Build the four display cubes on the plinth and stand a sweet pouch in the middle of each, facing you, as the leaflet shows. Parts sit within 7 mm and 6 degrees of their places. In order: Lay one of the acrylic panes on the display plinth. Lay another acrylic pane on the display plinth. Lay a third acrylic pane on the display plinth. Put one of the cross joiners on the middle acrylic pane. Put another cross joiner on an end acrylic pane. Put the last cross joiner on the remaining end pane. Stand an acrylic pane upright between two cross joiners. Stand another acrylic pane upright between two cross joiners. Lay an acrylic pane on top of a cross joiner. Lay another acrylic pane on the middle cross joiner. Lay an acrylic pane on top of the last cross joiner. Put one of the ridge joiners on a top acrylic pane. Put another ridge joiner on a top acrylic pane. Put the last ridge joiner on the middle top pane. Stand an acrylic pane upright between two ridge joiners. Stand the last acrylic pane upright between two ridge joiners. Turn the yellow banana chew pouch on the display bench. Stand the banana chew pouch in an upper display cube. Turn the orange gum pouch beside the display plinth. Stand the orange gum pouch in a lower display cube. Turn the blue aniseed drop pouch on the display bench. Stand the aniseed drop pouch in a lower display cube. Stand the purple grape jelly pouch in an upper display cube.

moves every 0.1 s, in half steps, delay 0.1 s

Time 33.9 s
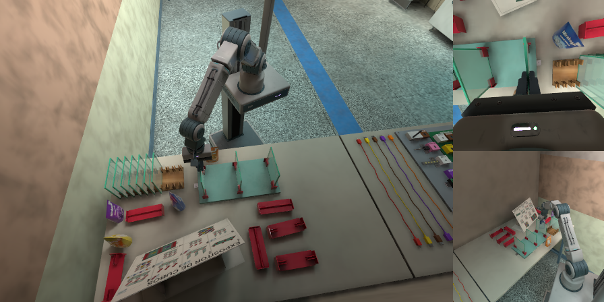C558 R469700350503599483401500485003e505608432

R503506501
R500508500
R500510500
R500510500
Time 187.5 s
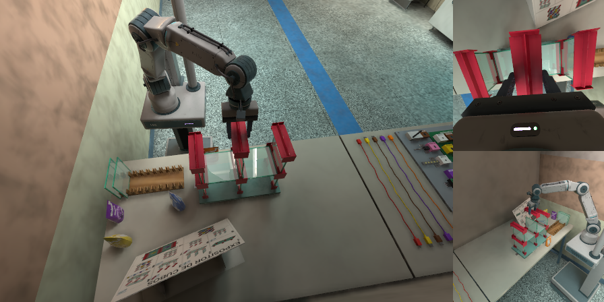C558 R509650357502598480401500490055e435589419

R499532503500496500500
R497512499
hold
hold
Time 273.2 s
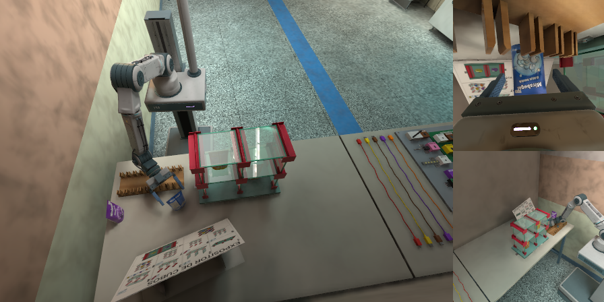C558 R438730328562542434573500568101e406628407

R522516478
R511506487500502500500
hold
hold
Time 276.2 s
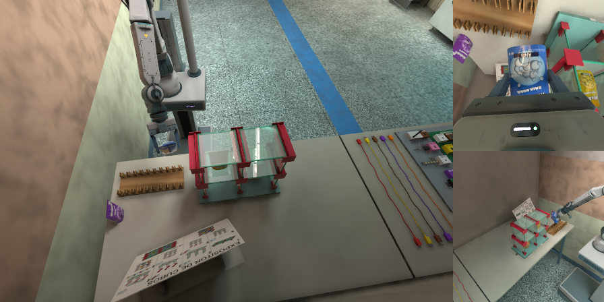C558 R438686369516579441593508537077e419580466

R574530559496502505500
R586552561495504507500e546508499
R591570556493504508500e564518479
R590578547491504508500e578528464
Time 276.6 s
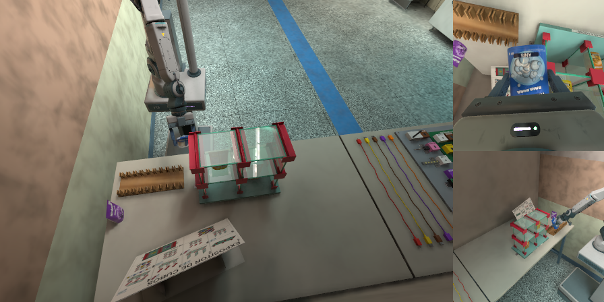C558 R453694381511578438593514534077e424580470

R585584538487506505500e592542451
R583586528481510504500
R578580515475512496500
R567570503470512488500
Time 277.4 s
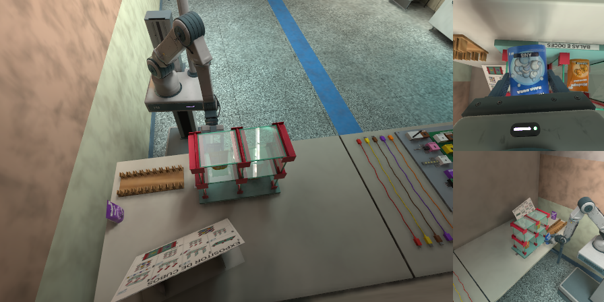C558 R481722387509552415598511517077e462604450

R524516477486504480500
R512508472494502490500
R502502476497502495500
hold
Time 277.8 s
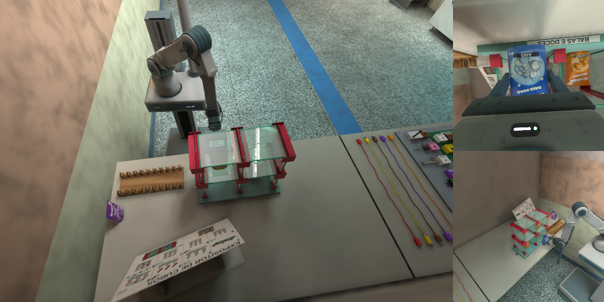C558 R486726382512543410599500513077e468614444

hold
hold
hold
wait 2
R502498476499500503500
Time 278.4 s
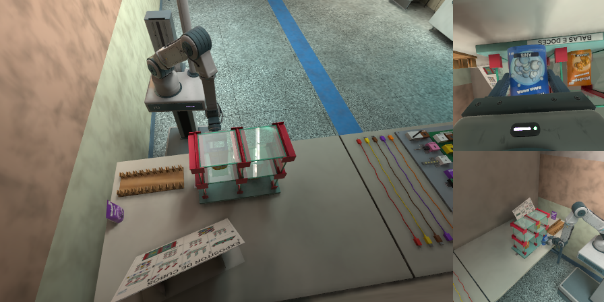C558 R486726382512542410599500513077e468614444

R504498451
R505500437
R506502434
R509500432
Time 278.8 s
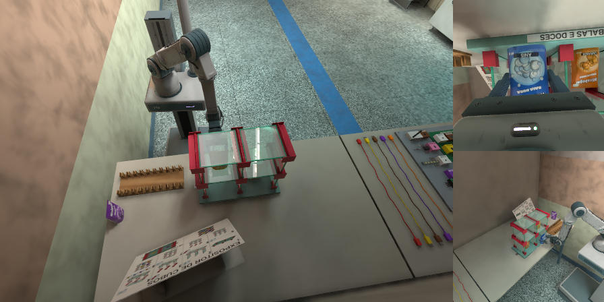C558 R487726372512542410599501513077e466616440

R509500432
R508500435e496516481
R507502440
R505506458
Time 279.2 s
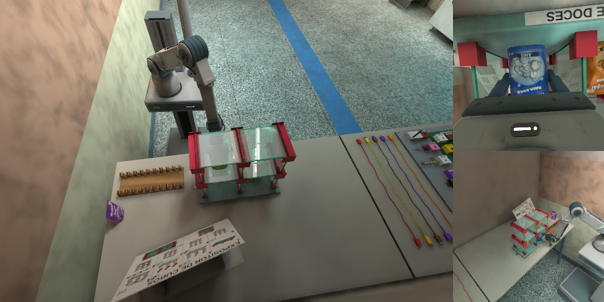C558 R489726360512542410599501513077e465618436

R503514477
hold
R500504500
hold
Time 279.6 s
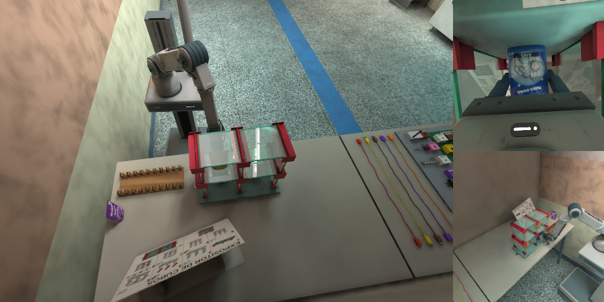C558 R489728353512542410599501513077e465621434

hold
R500500500500500500500
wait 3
R500500500500500500521
hold
hold
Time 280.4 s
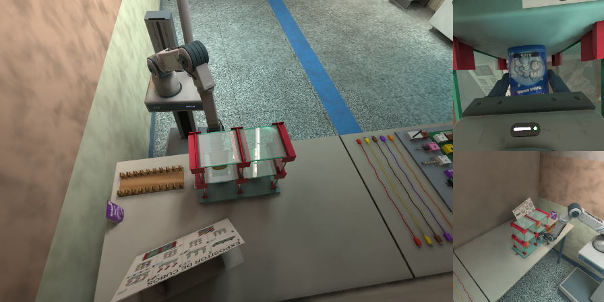C558 R490728353512542410599501513094e465621434

hold
R499500510
R496502533
R491500561
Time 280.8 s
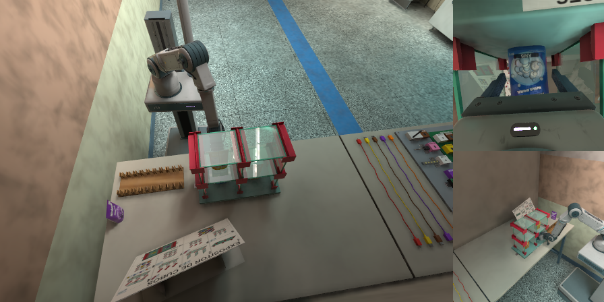C558 R489728355512542410599501513098e465621434

R488498586
R487496600
R485498601
R487494589
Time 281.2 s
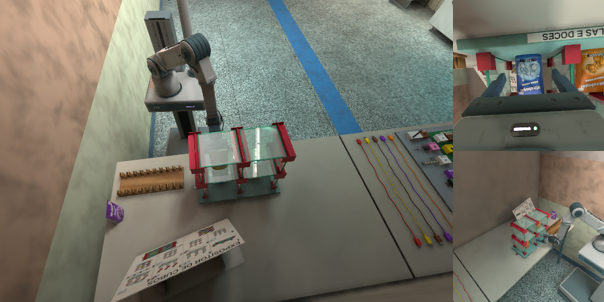C558 R486727375512542410599501514098e468616441

R486486564498502497500
R484482540498508492504
R474488522496518489500
R451498512493530488500
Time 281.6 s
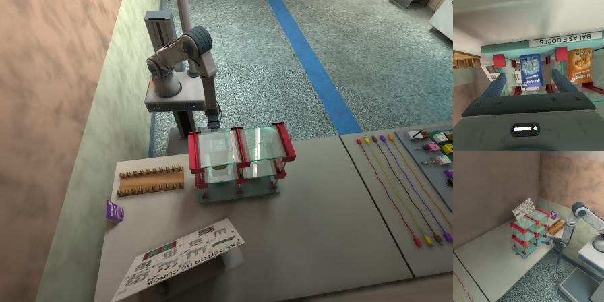C558 R483725385510540409599497510102e468614445

R421508504492546486500
R393512500493558483500
R372514496493564481500
R364512494496564481500
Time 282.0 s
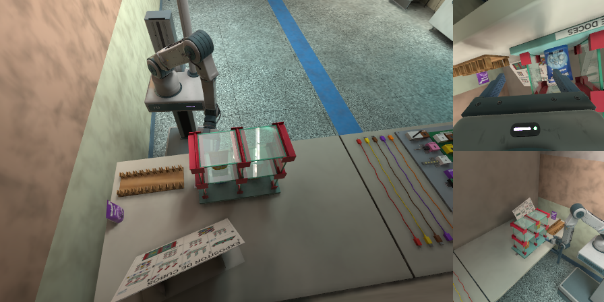C558 R462726386478536409594484471102e469618441

R361504488498564480500
R364490482500560479500
R368478475501554481500
R373470470500550484500
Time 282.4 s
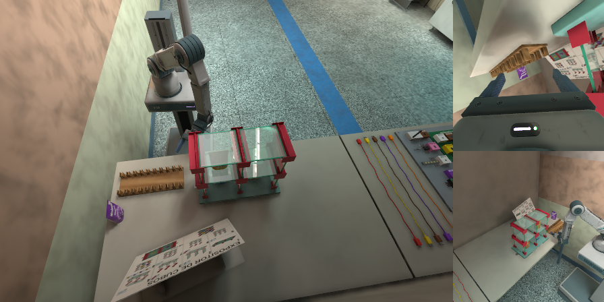C558 R438726383450539423574473439102e462616435

R380466461500544484500
R386468451501540486500
R392476438502536487500
R401486426502534487500
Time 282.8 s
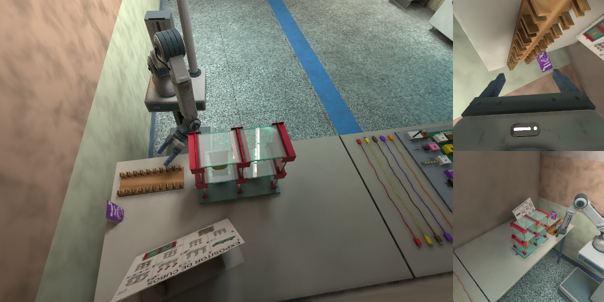C558 R410719372432547444545466417102e442607430

R410496414505532488500
R421500405507528492500
R438498395510520494500
R454496390514510501500
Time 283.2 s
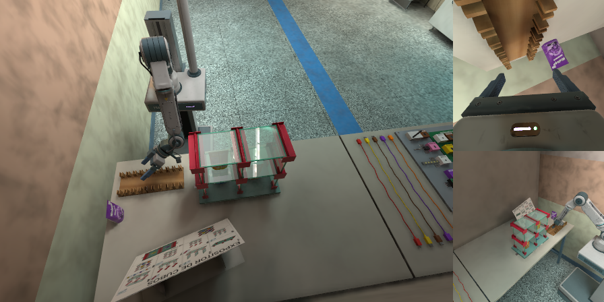C558 R396719355426553459527467409102e433610424

R466498390519494509500
R479504396522486515500
R490512411523490519500
R498514425519500521500
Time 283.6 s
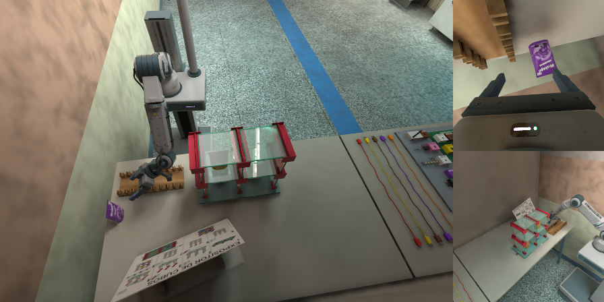C558 R389719333423554465530482406102e427620414

R501510434516506519500
R499504443512510516500
R493506453507512517500
R487514466505510513500
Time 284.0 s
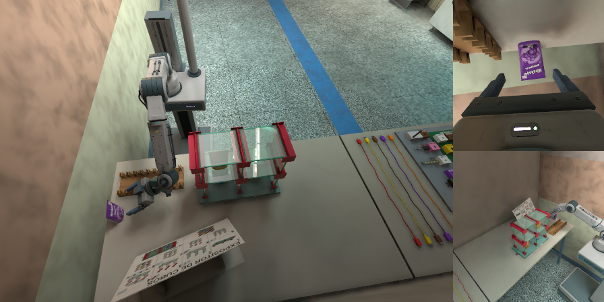C558 R388721319414546476525497403102e427643403

R479516480502506508500
R473512490500504504500
R482506497
R495504499
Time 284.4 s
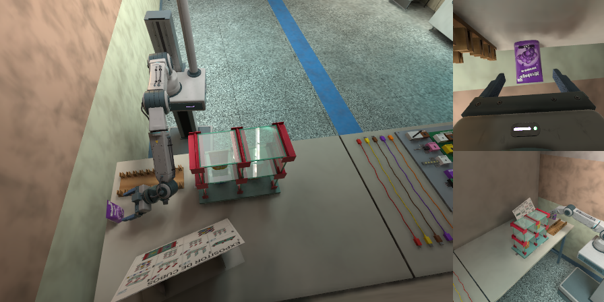C558 R384724316412542480522500402102e426650401

hold
hold
R500500500
hold
hold
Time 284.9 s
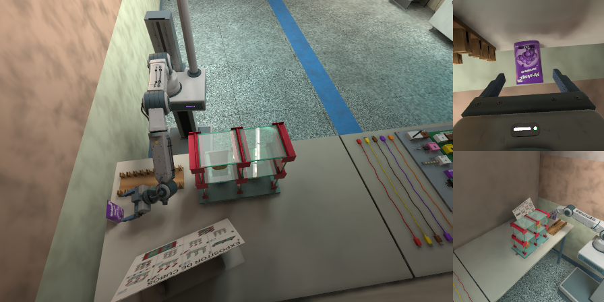C558 R384724316412542480522500402102e426651401

R484508496
R465518492502498499500
R453524491
R452524489
R453524488
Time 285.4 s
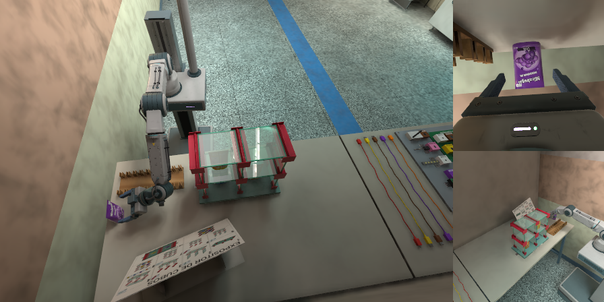C558 R378727315412543480523500403102e423653400

R455522490
R458520492
R467514491
R481510495
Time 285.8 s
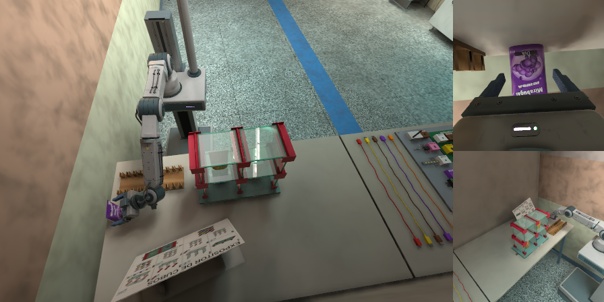C558 R368732312412543480523500403102e417660398

hold
hold
R501498502500500500472
hold
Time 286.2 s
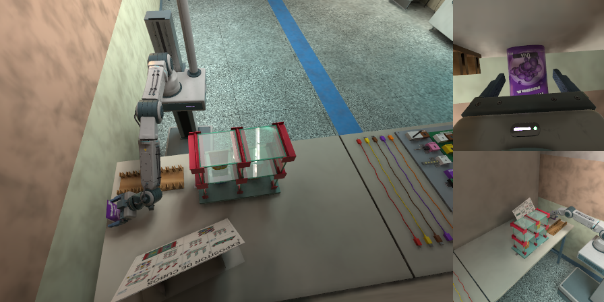C558 R366733312412543480523500403102e417660398

R500500500
hold
hold
hold
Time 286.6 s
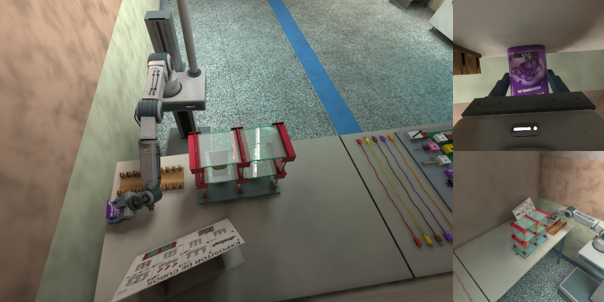C558 R367733312412543480523500403077e417660398

R500476500
R502450503500498500500
R514430515500492500500e505414516
R526432533501486497500
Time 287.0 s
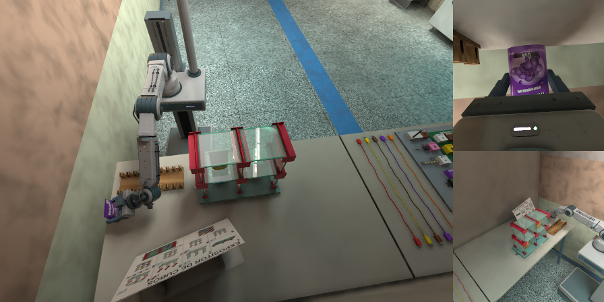C558 R367726312412543479524500403077e417656399

R542432556501482497500
R553432578502480496500
R564438590502476496500
R569446594502476496500
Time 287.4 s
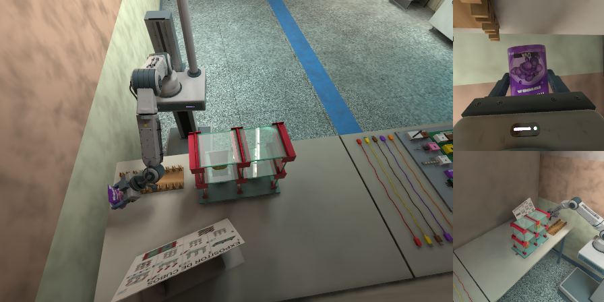C558 R376712325417545467537500407077e422630407

R577456596503476498500
R582462596504476500500
R587468593504478500500
R590472591503480501500
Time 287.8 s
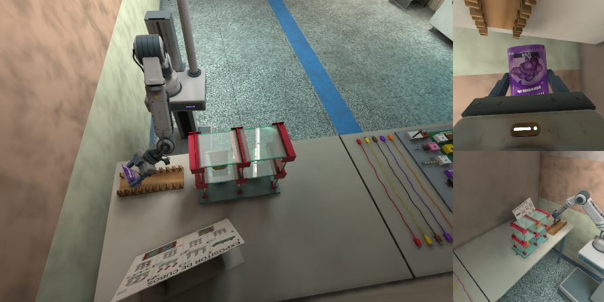C558 R394703347426547452555502417077e430604428

R594474586503480501500
R600474583501480502500
R602472579501482502500
R607474576501484502500
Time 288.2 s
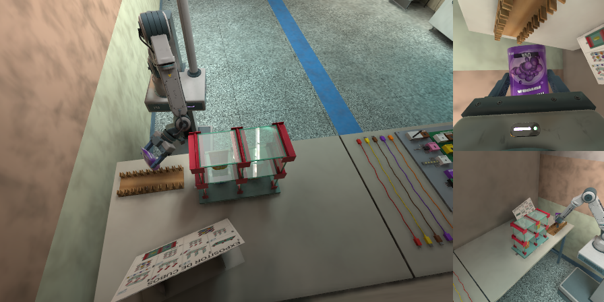C558 R412698363432547443565503424077e434596439

R611474572501484502500
R615474567499484503500
R619474560499484503500
R621476557498482501500
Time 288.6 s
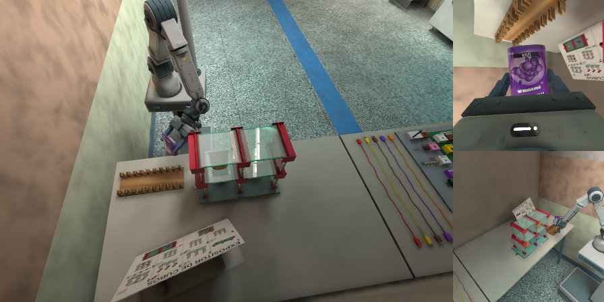C558 R434692378439546435574504433077e439591450

R623476551498478501500
R624478546497476502500
R629482538497472502500
R633486533498470501500
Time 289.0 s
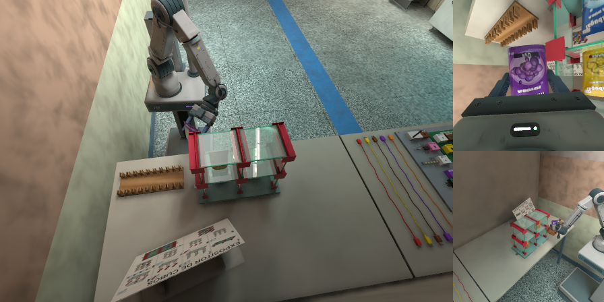C558 R463687389452544424585504448077e446590459

R634490528497466499500
R638494522497460499500
R641498515497456499500
R641500511499454498500
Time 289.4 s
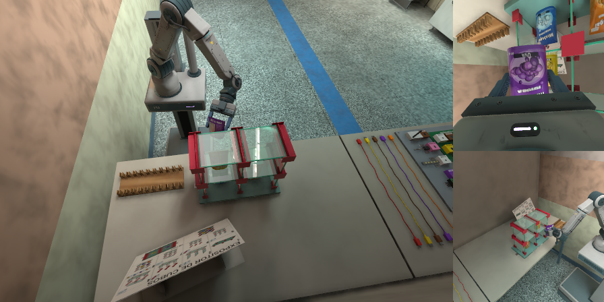C558 R492686394474543413596503473077e453593462

R641502503498454497500
R637502497498454497500e527522487
R617500490499460498500
R589498483501470497500
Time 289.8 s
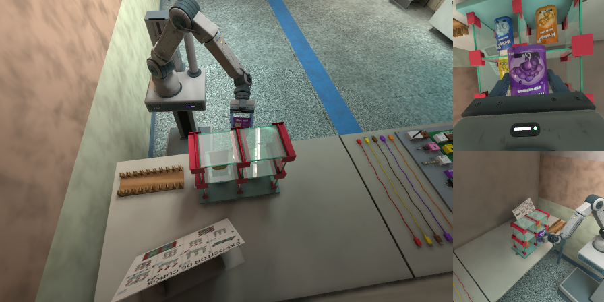C558 R520686395502542409600502503077e459597460

R555498470501480497500
R526498462499486498500
R507500468500492500500
hold
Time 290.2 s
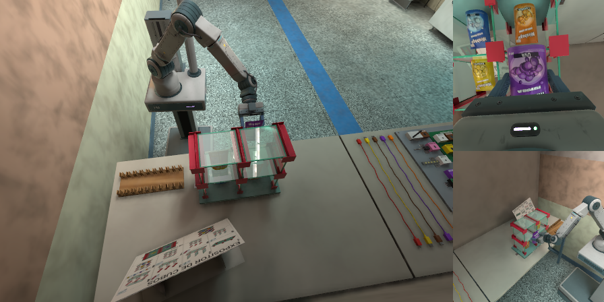C558 R527686389513542410599501514077e460599457

hold
hold
hold
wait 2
R501500474499500498500
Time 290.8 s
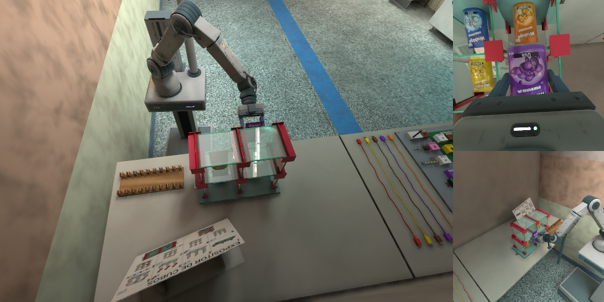C558 R527686388513542410599501514077e460599457

R503500450497500499500
R506502434
R509502432
R508500430
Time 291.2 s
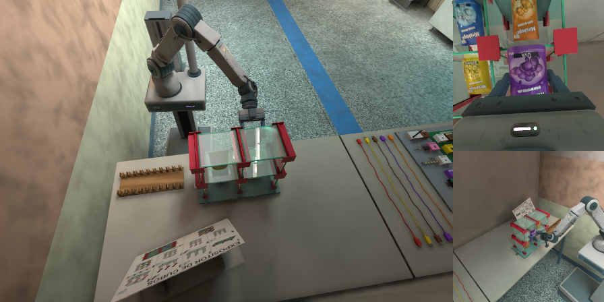C558 R528686380513541410599500514077e460601454

R508500430
R508500435
R507500440
R505508458
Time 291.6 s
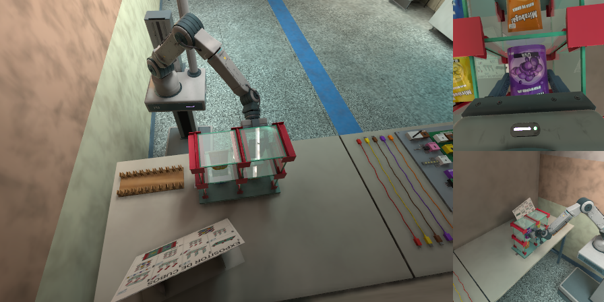C558 R530687366513541410599500514077e462606447

R502514476
hold
R500504500
hold
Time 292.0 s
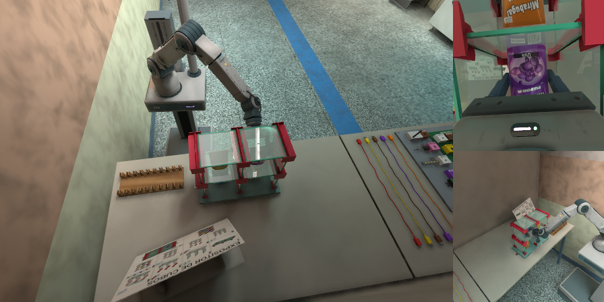C558 R531688359513541410599500514077e463609444

hold
R500500500500500500500
hold
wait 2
R500500500500500500521
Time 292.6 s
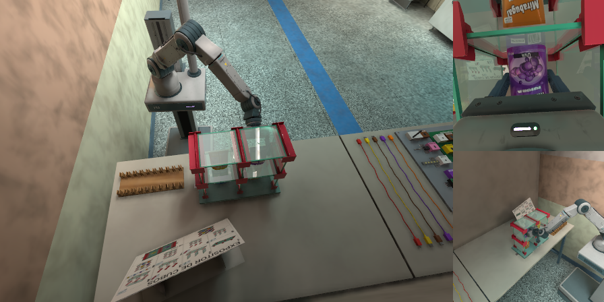C558 R531688359513541410599500514077e463609444

hold
hold
hold
R499500510
R495500531
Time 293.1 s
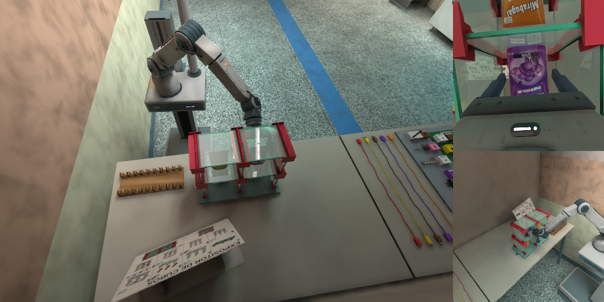C558 R531688359513541410599500514098e463609445

R492500558
R488496583
R486496603
R486492615
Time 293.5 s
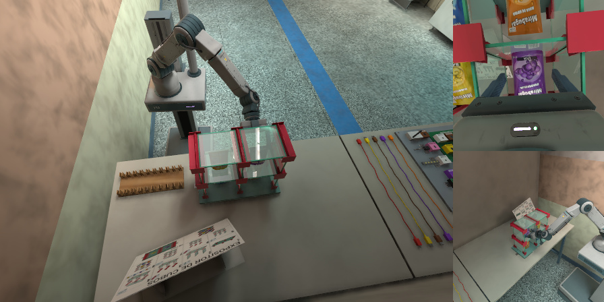C558 R529688373513541410599500515098e462603452

R483486618500500500512
R483478614
R484474600
R487478577
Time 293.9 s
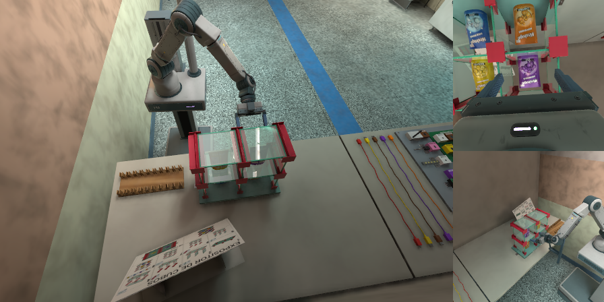C558 R526685394514541410599500515110e460597460

R493486551
R496494525
hold
hold
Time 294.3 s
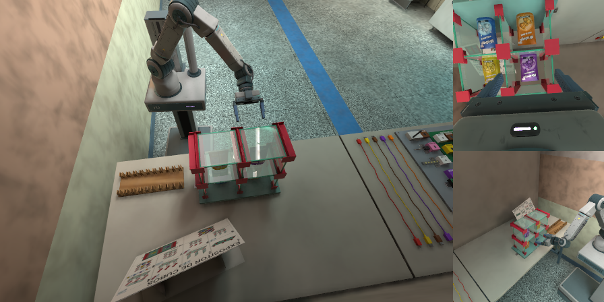C558 R525682406513541410599500515110e457593466

hold
hold
hold
hold
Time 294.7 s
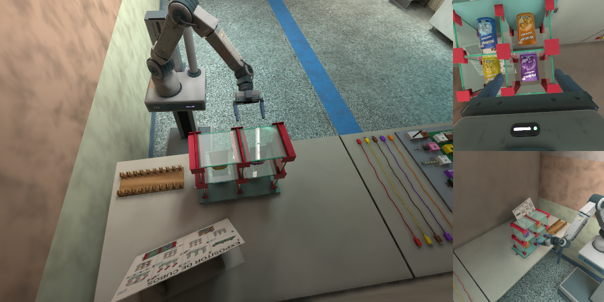C558 R525682406513541410599500515110e457593466

hold
hold
hold
hold
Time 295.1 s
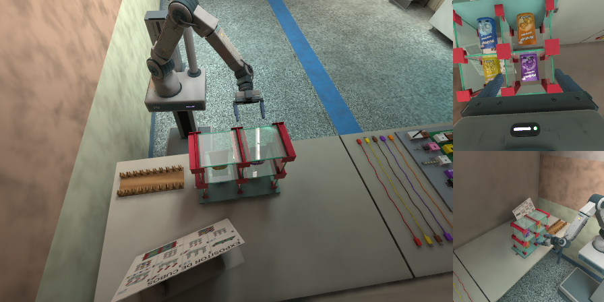C558 R525682406513541410599500515110e457593466

done
